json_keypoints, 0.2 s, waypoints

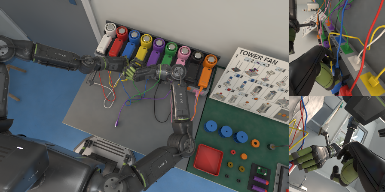R 519 -73 220, 39 92 -3, -92 39 0, 10, tips 17 29 106, 18 65 108, 7 44 74, -10 40 66, -21 39 60. L 584 -23 98, 79 -1 -62, 6 100 6, 2, tips 17 -34 107, 19 -58 109, 7 -45 62, -10 -43 56, -22 -42 51. Base. Camera 174 -274 951, 30 10 -95, 34 -94 1
{"right": {"points": [472.4, -183.1, 223.4, 532.8, -78.4, 219.8, 505.0, -66.7, 219.7], "thumb": [17.3, 29.2, 106.3], "index": [17.6, 65.0, 107.7], "middle": [6.5, 43.6, 74.0], "ring": [-9.9, 40.2, 66.1], "little": [-21.4, 39.1, 59.8]}, "left": {"points": [489.6, -22.7, 172.1, 584.5, -12.5, 98.6, 583.2, -34.3, 97.2], "thumb": [16.9, -34.4, 106.8], "index": [18.9, -57.6, 108.6], "middle": [6.6, -45.1, 62.2], "ring": [-10.4, -43.3, 56.1], "little": [-22.1, -41.7, 50.9]}, "base": [0.0, 0.0, 0.000]}

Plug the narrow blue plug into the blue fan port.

{"right": {"points": [472.3, -183.1, 223.5, 532.8, -78.4, 219.8, 504.9, -66.7, 219.8], "thumb": [17.3, 29.6, 106.3], "index": [16.9, 64.5, 107.6], "middle": [6.5, 43.6, 73.9], "ring": [-9.9, 39.8, 65.6], "little": [-21.0, 39.2, 59.5]}, "left": {"points": [490.8, -22.8, 172.1, 585.6, -12.9, 98.7, 584.5, -32.9, 97.2], "thumb": [17.9, -50.9, 96.8], "index": [22.7, -40.0, 95.4], "middle": [6.6, -44.3, 63.0], "ring": [-10.5, -43.6, 55.9], "little": [-21.4, -40.9, 51.5]}, "base": [0.0, 0.1, 0.000]}
